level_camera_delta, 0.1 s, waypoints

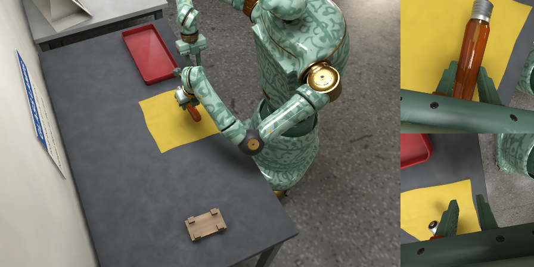R -21 1053 1052, 11 97 -23, 92 -1 39, 30. L -39 1083 876, -11 97 24, 90 -1 44, 33. Base. Camera 1149, 0 82 57, 100 0 0

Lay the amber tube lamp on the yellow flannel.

R500500499500499500500 L499514511500506501495 B500500500
